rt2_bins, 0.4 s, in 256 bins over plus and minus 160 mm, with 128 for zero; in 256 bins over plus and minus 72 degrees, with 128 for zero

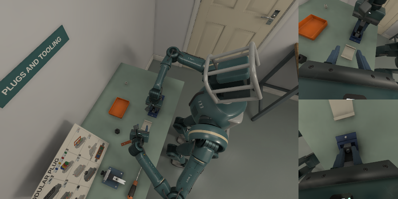R 383 5 58, 0 0 -100, 100 -3 0, 23. L 404 186 124, 14 -81 -58, -98 -17 1, 50. Base. Camera 257 521 1096, 15 -48 -86, -94 -33 2

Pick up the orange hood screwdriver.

0 128 128 147 128 128 128 202 125 140 130 133 128 127 139 128 128 128
